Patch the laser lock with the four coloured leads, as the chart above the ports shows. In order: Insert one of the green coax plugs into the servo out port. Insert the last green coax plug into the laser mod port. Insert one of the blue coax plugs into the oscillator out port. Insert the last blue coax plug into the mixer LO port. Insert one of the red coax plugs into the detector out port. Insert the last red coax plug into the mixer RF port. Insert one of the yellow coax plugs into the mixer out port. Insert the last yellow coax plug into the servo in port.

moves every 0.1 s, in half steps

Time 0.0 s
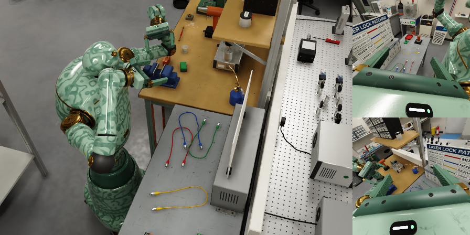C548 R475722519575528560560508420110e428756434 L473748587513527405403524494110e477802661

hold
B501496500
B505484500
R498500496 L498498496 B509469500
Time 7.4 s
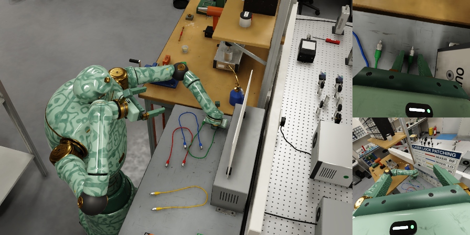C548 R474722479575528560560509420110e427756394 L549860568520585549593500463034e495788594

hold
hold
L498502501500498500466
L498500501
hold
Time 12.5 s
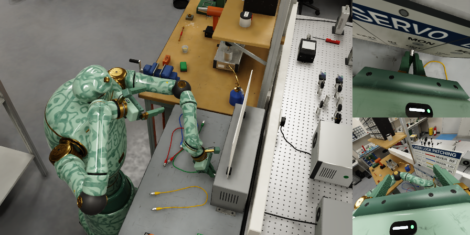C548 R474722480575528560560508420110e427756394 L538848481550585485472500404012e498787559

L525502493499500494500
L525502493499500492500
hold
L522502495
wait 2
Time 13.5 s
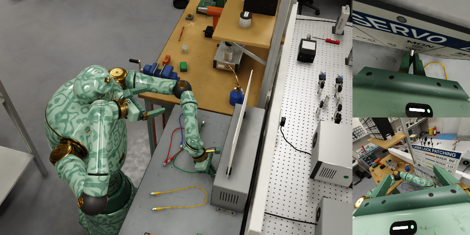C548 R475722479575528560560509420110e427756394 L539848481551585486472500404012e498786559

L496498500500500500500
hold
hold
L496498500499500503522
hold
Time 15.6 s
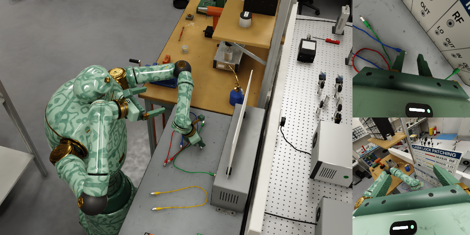C548 R475722479575528560560509420110e427756394 L525841526548585522543499410034e498775583

L504506614503444501500e487478550
L505508611503444501500e486490552
L506512607503444501500
L505516601503444501500
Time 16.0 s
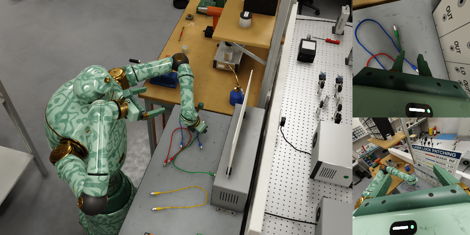C548 R475722479575528560560509420110e427756394 L527843549535585539575499433034e495773594

L503518586503444501500
L501520576503448501500
L501524563503458501500
L502526549503470501500
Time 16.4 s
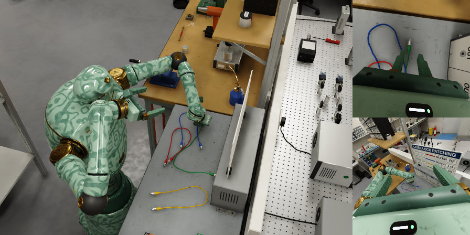C548 R475722479575528560560509420110e427756394 L527848564520585549593500463034e492777601

L503524531500484500500
L503518516
L502508505
L501502502
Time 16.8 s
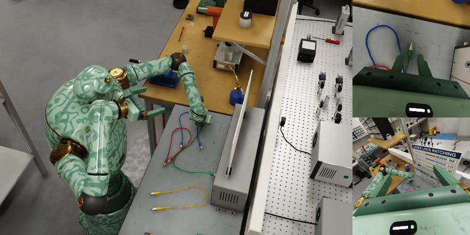C548 R475722479575528560560509420110e427756394 L528851567517585550594500467034e492779603

hold
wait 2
L500504504
L500510511502498499500
L504520518
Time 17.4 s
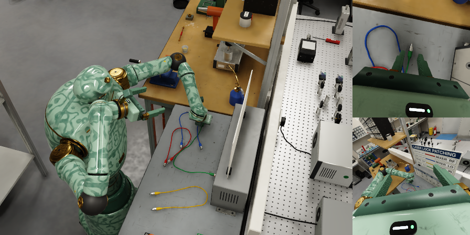C548 R475722479575528560560509420110e427756394 L528852568517585550594500467034e491780603

L504530520500496500500
L500532515
L500528509
L500520504
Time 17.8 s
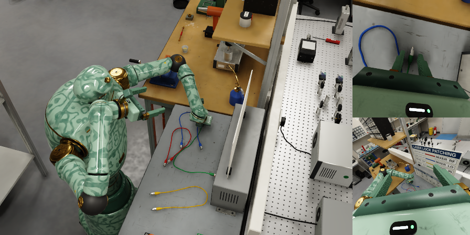C548 R475722479575528560560509420110e427756394 L529859572516585550595500469034e491784604

L500512500
hold
hold
L498500501500500500466
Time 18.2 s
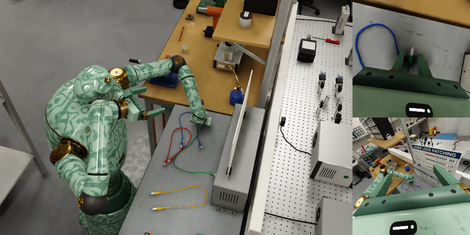C548 R475722479575528560560509420110e427756394 L529861572517585551595500469034e491785604

hold
hold
hold
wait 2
L499490498
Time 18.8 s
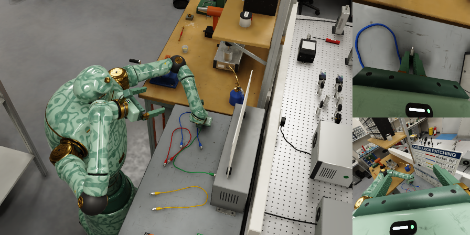C548 R475722479575528560560509420110e427756394 L529861572516585551595500469012e491785604

L499478492500502500500
L499466472500512500500
L498458451500524500500
L499456428499538498500
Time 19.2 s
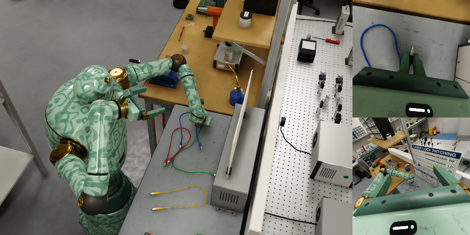C548 R475722480575528560560509420110e427756394 L528856568519585550593500463012e492781602

L500458410499548498500
L499464402500550500500
L496466397498550501500
L493470394498548501500
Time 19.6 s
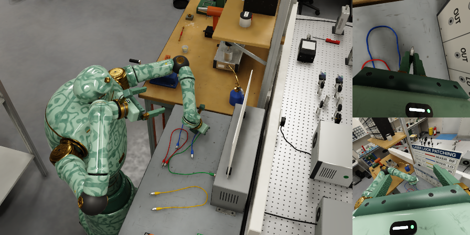C548 R475722479575528560560509420110e427756394 L528847546537584539573500431012e496776592

L492472392498544501500
L491476395497542499500
L489476391497542499500
L488478394498540501500
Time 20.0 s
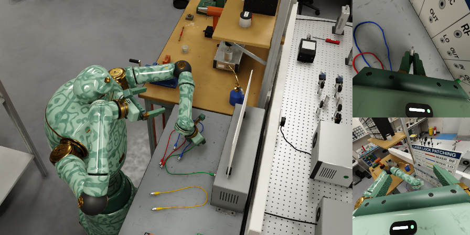C548 R475722479575528560560509420110e427756394 L526841523547584526547500412012e498773579

L487478392498540501500
L487480392497542499500
L489482391497544499500
L487484392497544499500
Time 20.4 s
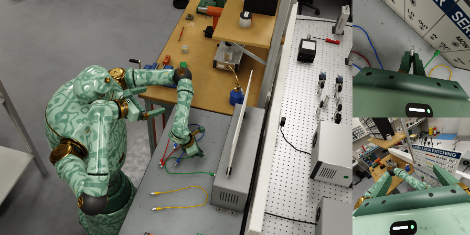C548 R475722479575528560560509420110e427756394 L524837500552585511519501402012e498772564

L487484392497546499500
L488486394497548499500
L491490399496548500500
L495494415496538502500
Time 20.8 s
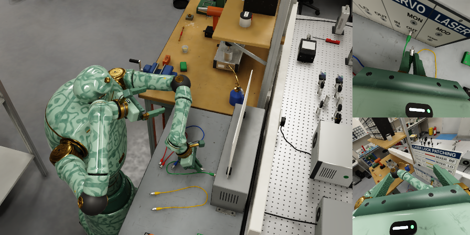C548 R475722479575528560560509420110e427756394 L521834477553585492485501401012e497773553

L501494432498528501500
L507498456
L509500476
L508502492
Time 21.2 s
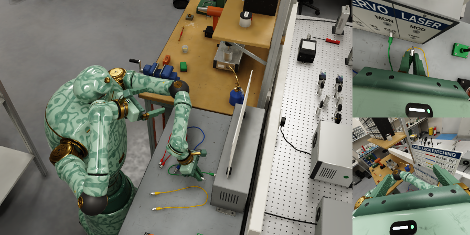C548 R475722479575528560560509420110e427756394 L522834467551585486473500404012e495775546

hold
hold
hold
hold
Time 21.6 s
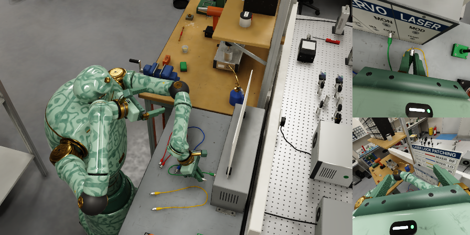C548 R475722479575528560560509420110e427756394 L523834466551585486473500404012e495776546

L510498498499502498500
L520500496
L526502495
L526502495
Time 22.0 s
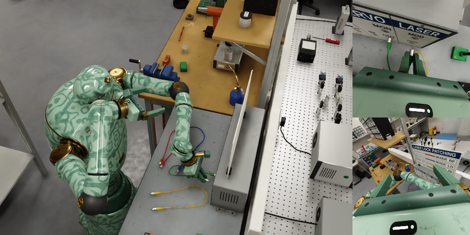C548 R475722479575528560560509420110e427756394 L526834466551584485472500404012e495776546

L525500493
L522500495
L518500496
L515500495
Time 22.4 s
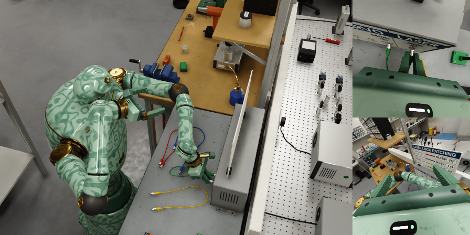C548 R475722479575528560560509420110e427756394 L532835464551585485472500404012e495778544

L515498495
L518500496
L524502494498500496500
L524504496498498495500
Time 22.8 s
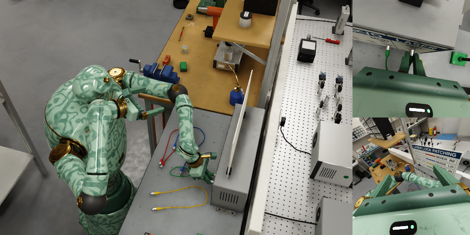C548 R474722480575528560560508420110e427756394 L533834464551585485472500404012e494778543

L528504494497500493500
L533506494497500493500
hold
hold
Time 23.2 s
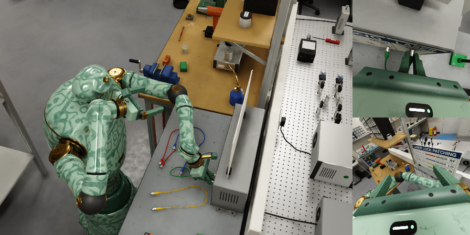C548 R473722480575528560560508420110e427756394 L534835463552584485472500404012e494779543

L524504496
hold
L523504497
L516502497500500496500
L506498499500500500500
L502498499
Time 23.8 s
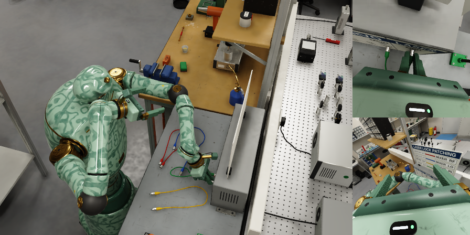C548 R475722479575528560560509420110e427756394 L534834463551585485472500404012e494778543

L500498500
L502498499
L504498498
L507498497
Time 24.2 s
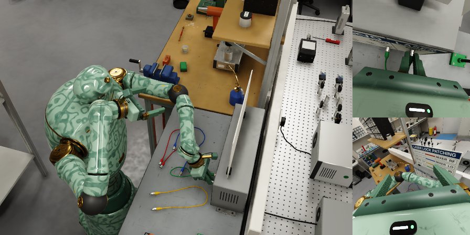C548 R474722479575528560560508420110e427756394 L534835463551585485472500404012e494778543

L514500496498500496500
L519502494499500494500
L524502494499500492500
L525502493
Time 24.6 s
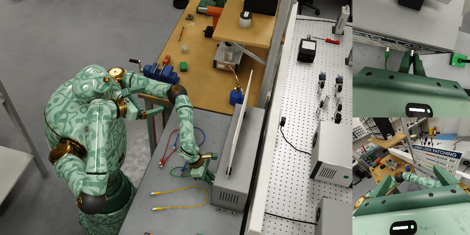C548 R473722480575528560560508420110e427756394 L534834463552584485472500404012e494779542

hold
hold
L515500495498500496500
L506498499499500498500
L503498501
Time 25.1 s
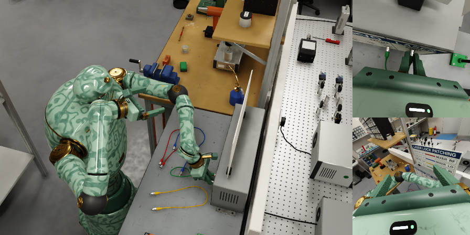C548 R475722479575528560560509420110e427756394 L534834463551585486473500404012e494778543

L500498500499502498500
hold
L504498498
L508498499499500498500
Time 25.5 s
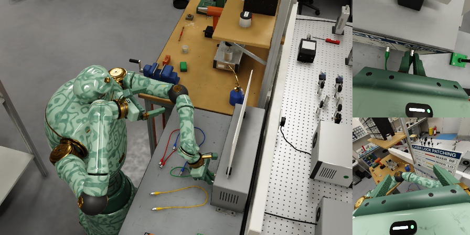C548 R474722479575528560560508420110e427756394 L534834463551585485472500404012e494778543

L514500496498500496500
L520502496498500495500
L524502494497500493500
L525502493
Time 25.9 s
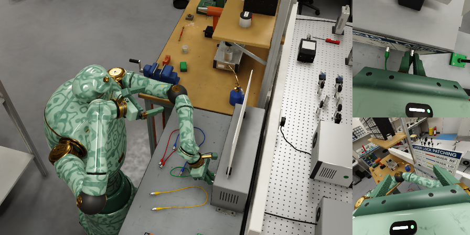C548 R473722480575528560560508420110e427756394 L534834463551584485472500404012e494779543

hold
hold
L512500497498500496500
L503498501500500500500
L500498500
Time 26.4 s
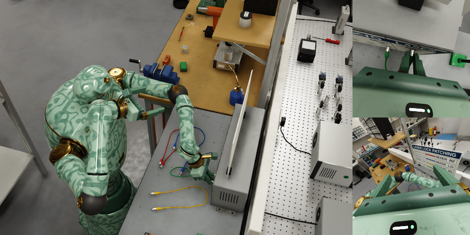C548 R474722479575528560560509420110e427756394 L534834463551585485472500404012e494778543

L500498500
hold
hold
L498498501
